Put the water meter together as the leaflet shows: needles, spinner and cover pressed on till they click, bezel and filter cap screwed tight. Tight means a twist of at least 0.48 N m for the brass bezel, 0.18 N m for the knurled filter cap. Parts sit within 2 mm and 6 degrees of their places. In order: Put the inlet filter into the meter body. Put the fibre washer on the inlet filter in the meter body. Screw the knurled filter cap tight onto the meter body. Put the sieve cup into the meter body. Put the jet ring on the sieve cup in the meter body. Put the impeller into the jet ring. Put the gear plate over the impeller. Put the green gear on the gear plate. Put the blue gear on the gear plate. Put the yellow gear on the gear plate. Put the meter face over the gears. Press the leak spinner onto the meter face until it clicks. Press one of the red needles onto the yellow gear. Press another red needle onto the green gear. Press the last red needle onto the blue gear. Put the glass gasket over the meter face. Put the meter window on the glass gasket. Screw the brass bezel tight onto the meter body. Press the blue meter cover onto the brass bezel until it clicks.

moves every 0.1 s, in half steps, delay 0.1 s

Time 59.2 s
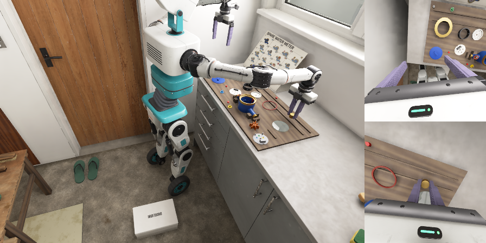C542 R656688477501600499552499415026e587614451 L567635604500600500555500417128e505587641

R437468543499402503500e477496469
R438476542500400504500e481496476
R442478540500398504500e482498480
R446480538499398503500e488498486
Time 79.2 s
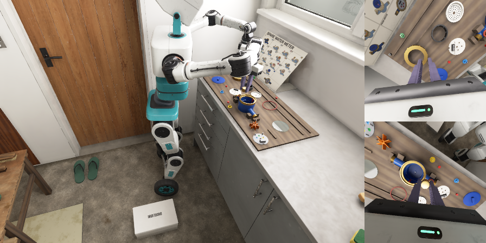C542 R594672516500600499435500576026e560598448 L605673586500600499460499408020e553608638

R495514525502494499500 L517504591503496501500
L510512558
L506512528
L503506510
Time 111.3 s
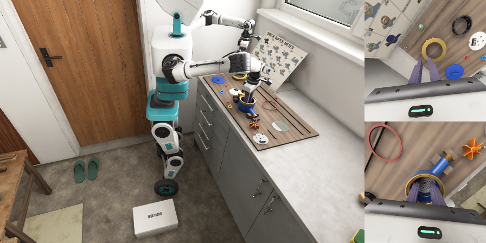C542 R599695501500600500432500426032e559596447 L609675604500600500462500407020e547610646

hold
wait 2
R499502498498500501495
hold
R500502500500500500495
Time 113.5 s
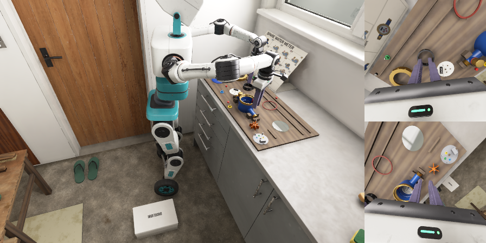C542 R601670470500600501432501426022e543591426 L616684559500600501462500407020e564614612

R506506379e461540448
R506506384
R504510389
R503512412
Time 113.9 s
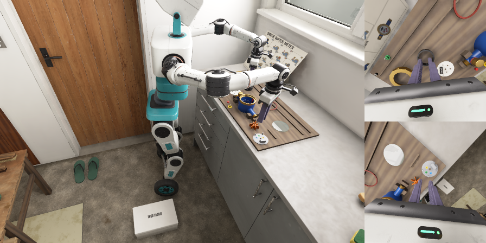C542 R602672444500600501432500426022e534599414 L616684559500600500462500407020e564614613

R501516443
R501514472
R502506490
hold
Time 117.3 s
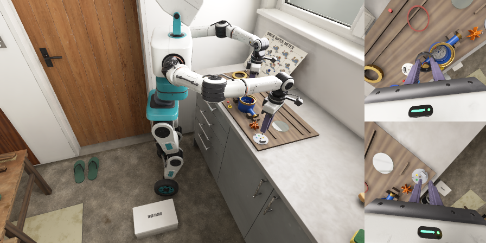C542 R602675433500600500432500426022e530603411 L603672516500600500471500404033e564607581

hold
hold
hold
hold
B500500498
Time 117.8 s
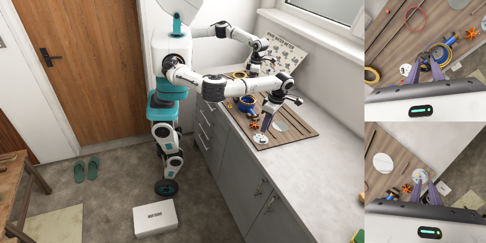C542 R602675433500600500432500426022e530603411 L602672515501600499471499404033e563607580

B500500495
B500500492
B500500489
B500500487
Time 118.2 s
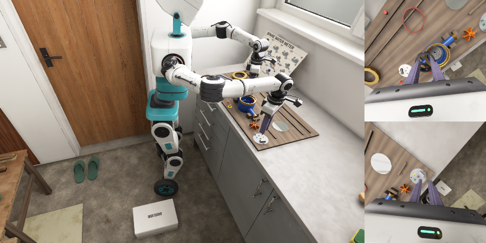C542 R600675431500600500431500428022e529603410 L602672513501600499470499405033e564607579

B500500485
B500500484
B500500484
B500500486
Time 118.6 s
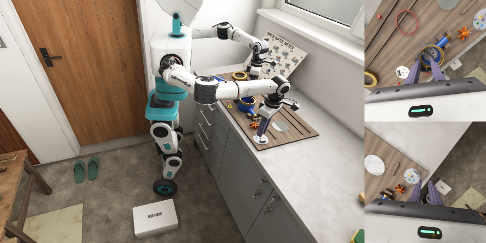C542 R595675425500600500428500431022e523603408 L601672507501600499465499406033e566607575

B500500487
B500500489
B500500492
B500500495
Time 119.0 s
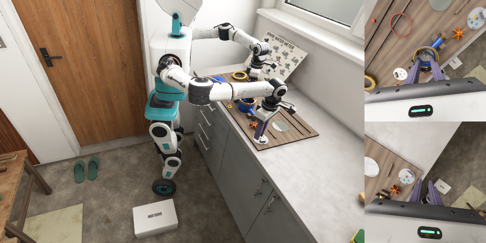C542 R591675421500600500425500434022e518603406 L599672502501600499462499408033e567607571

hold
hold
L500512500
L500526500
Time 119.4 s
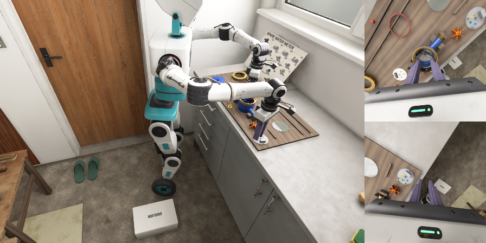C542 R590675420500600500425500434022e517603406 L599672502501600499461499408033e568607570

L500534500
L500536500
L500538500501500502500
L498538501
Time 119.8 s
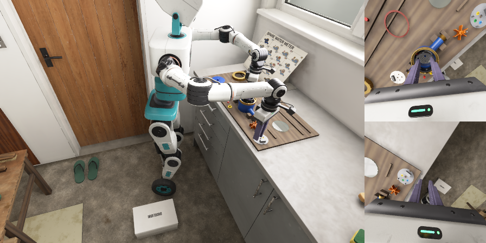C542 R590675420500600500425500434022e517603406 L599680502500600499461499408033e568611571

L500530500
L500522500
L500516500
L500516500
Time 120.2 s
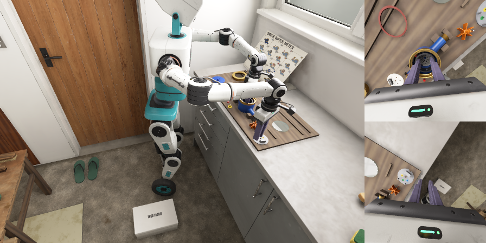C542 R590675420500600500425500434022e517603406 L599686502500600499461499408033e568614570

L500510500
hold
hold
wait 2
L500510500
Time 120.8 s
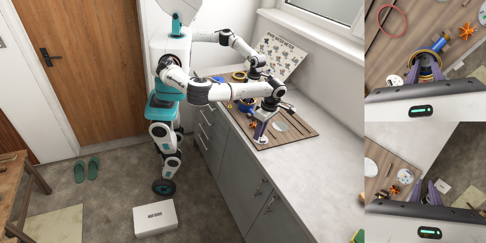C542 R590675420500600500425500434022e517603406 L599687502500600500461499408033e569615570

L500520500
L500522500
L500514500
L500508500
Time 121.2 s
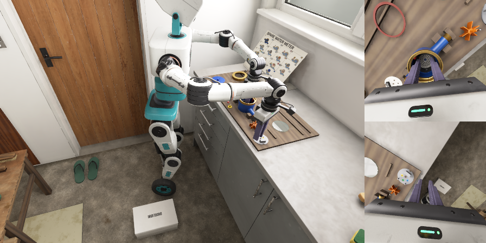C542 R590675420500600500425500434022e517603406 L599691502500600499461499408033e569617570

hold
hold
L500502500500500500494
hold
hold
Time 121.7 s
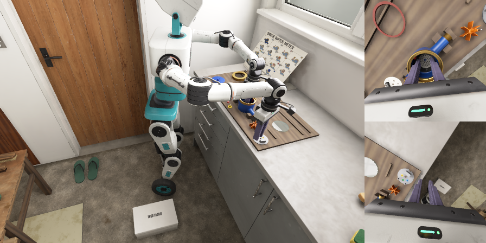C542 R590675420500600500425500434022e517603406 L599691502500600500461500408031e569617570

hold
L500492500
L500478500
R502500508 L500464500
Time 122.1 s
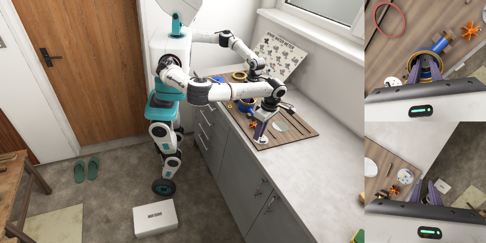C542 R590675420500600500425500434022e517603406 L599690502500600499461499408027e569617570

R505500522 L500452500
R513498545 L500446500
R522498575 L501446502
R527498597500498500500 L507448517500498500500
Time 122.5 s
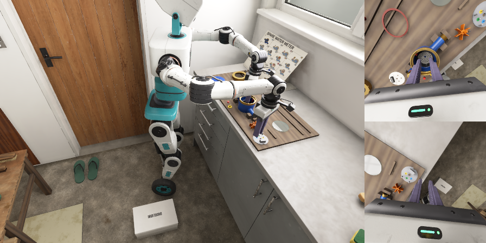C542 R592674427500600500425500434022e519602407 L599680502500600499461499408027e568612571

R529498609 L517452545500496500500
R530498611500498500500e557480547 L531468574500492500493
R529500605e554480551 L539490595501490502500
R522506584502498499500e542490541 L543508606501488502500
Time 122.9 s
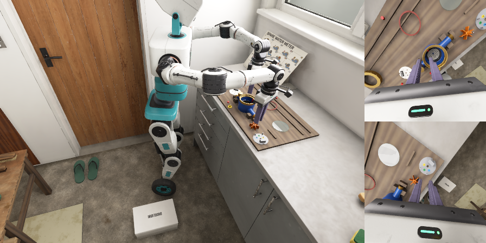C542 R599674451500600499426499433022e531598416 L604671513500600499465499406026e570607579

R514512552 L544514608500484500500
R507512526 L544514608500482500500
R503506510 L544514608503482501500
L544514608503482501500
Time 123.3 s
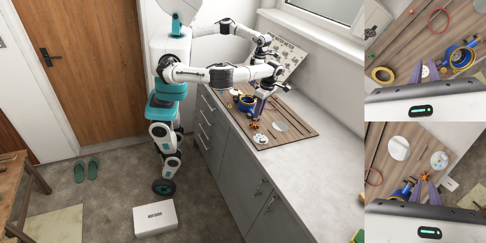C542 R601676461500600500426500432022e537597423 L614674537500600499477499403020e572608598

L544516608500482500500
L545516610500482500500
L545514610502482499500
L544514608502484499500
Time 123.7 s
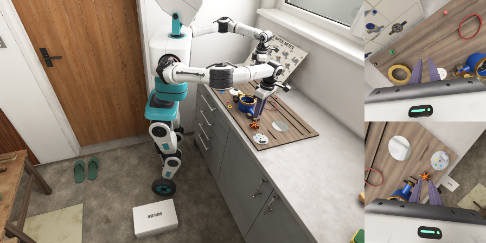C542 R601676461500600500426500432022e538597423 L624677561500600499490499400020e570611612

L544514608500484500500e490506537
L545516605500486500500e492504527
L541516598502488499500
L531518576502492499500
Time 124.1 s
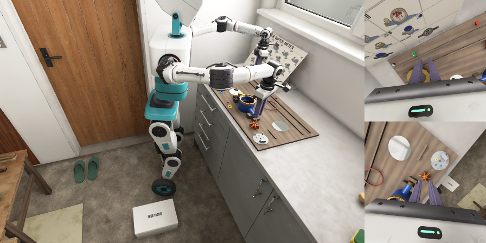C542 R601676461500600500426500432022e538597423 L633680584500600499501499400020e568613621

L519520549502496499500
L510516524502498499500
hold
hold
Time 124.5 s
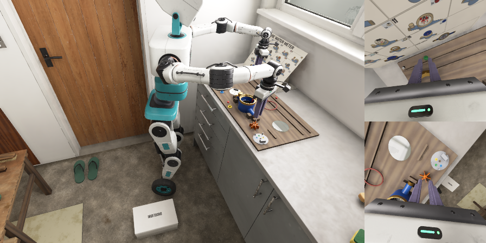C542 R601676461500600500426500432022e538597423 L637684593500600500505500400020e567615622

hold
hold
hold
R502512499
R504524498
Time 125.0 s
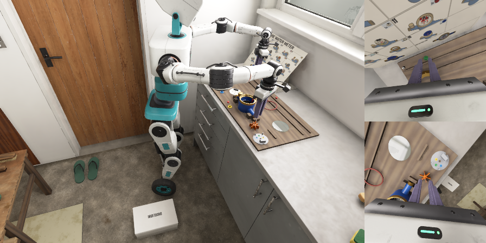C542 R601676461500600500426500432022e538597423 L637684593500600500505500400020e568615622

R504536498
R502540499
R499538498
R500530500
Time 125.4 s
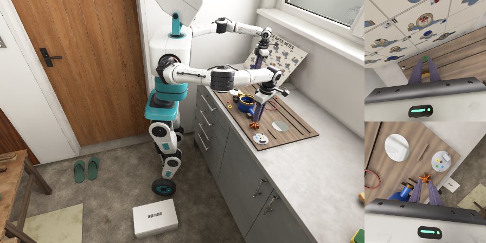C542 R602683461500600500426500432022e539600423 L637684593500600500505500400020e568615622

R500520500
R500510500
hold
hold
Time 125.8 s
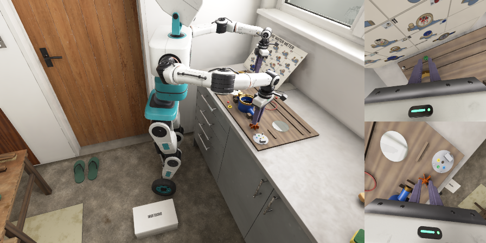C542 R602688461500600500426500432022e540602422 L637684593500600500505500400020e568615622

R502500499500500500478
hold
hold
hold
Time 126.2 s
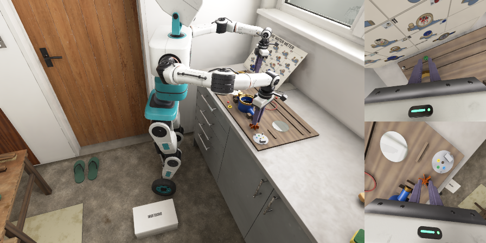C542 R602688460500600500426500432022e540603423 L637684593500600500505500400020e568615622

hold
hold
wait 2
R500486500
R499466503
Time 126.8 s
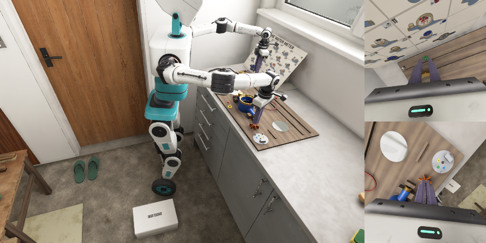C542 R602688461500600500426500432004e540603423 L637684593500600500505500400020e568615622

R499438514
R498420530
R496420561e511458533
R494432587e521458548
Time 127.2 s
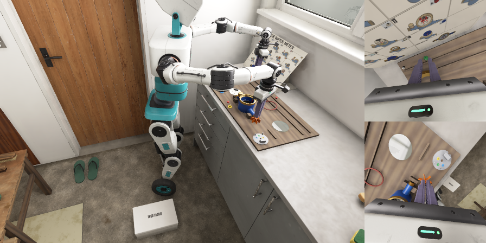C542 R602676464500600500426500432004e539598424 L637684593500600500505500400020e568615622

R492450604e528464557
R493466610
R494480608
R494492599
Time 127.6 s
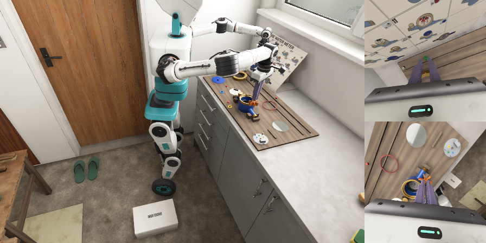C542 R600664485500600499426500432004e544590436 L637684593500600500505500400020e568615622

R496504573
R498512542
R500510516
hold
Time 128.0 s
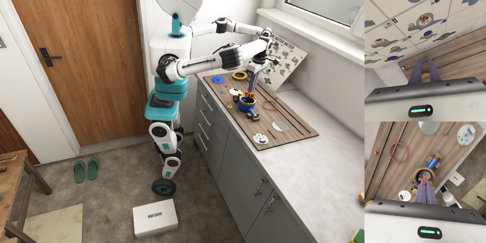C542 R599664501500600500426500432004e549589446 L637684593500600500505500400020e568615622

R500500500
hold
R500502500
R500514500
R500528500
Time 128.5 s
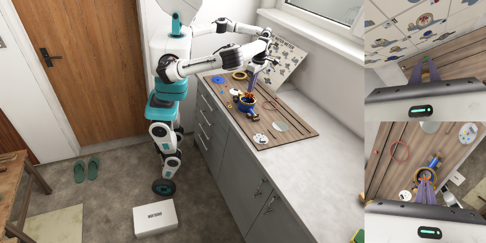C542 R599665502500600500426500432004e550589446 L637684593500600500505500400020e568615622

R500538500
R499540498
R500540500
R502540499500502500500
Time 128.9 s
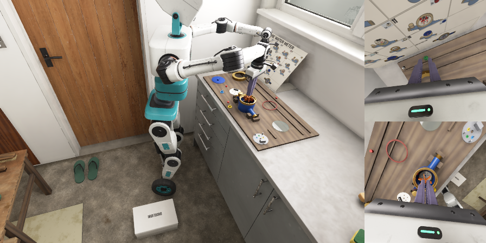C542 R599672502500600500426500432004e551592446 L637684593500600500505500400020e568615622

R502538499
R500536500
R500528500
R498522501
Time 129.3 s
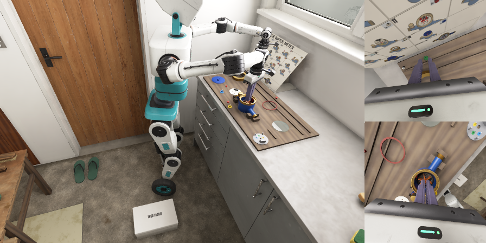C542 R600681502500600500426500433004e553596446 L637684593500600500505500400020e568615622

R500518500
R500514500
R500508500
hold
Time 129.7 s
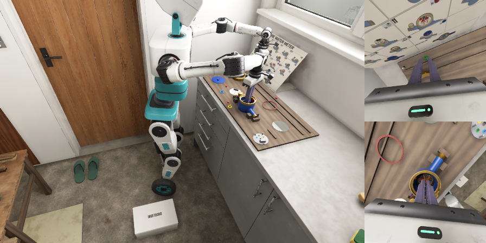C542 R599685502500600500426500433004e553598446 L637684593500600500505500400020e568615622

hold
R500502500500500500510
hold
hold
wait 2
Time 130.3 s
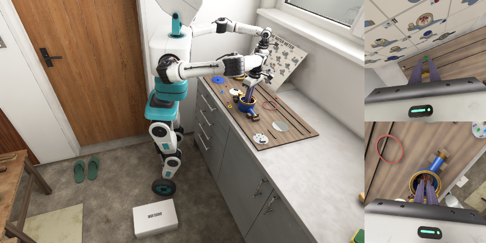C542 R599685502500600500426500433015e553598446 L637684593500600500505500400020e568615622

hold
R500490500
R500476500
R502460499e491478500
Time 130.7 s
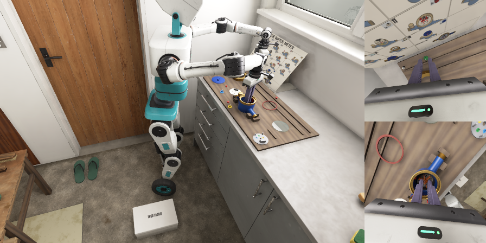C542 R599684502500600500426500433014e553598446 L637684593500600500505500400020e568615622

R501446497e489472501
R500446475500504500525e483474484
R504458435500512500500 L500500500
R508480400500520500500
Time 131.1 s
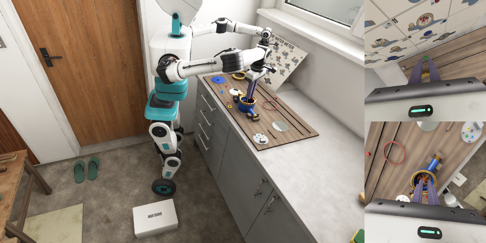C542 R600673498500600500424500435014e550593444 L637684593500600500505500400020e568615622

R510502383501528502500
R509516377500534500500
R509524377498538501500
R509526377498538501500
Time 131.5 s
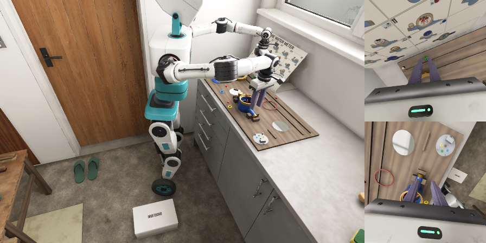C542 R602674472500600501412501453039e542594430 L637684593500600500505500400020e567615622

R509530377498538501500e468518458
R509530382500534500500e472516465
R510530391499528498500
R508530412497520499500
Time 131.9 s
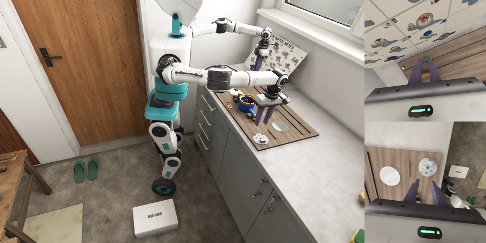C542 R604680446500600501402500479039e535598420 L637684593500600500505500400020e567615622

R504528444498512501500
R503518471498506501500
R502508490e497512495
hold
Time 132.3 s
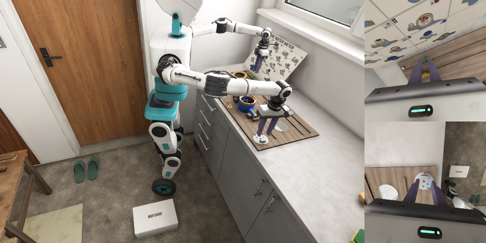C542 R604685435499600500401499487039e533602417 L637684593500600500505500400020e567615622

hold
hold
R503514501499500498500
R504530500
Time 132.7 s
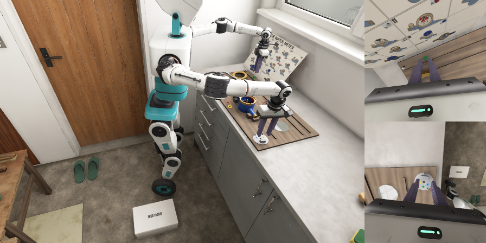C542 R605686435500600500401500487039e533603416 L637684593500600500505500400020e567615622

R504542500502498499500
R504540500
R500528500
R500514500
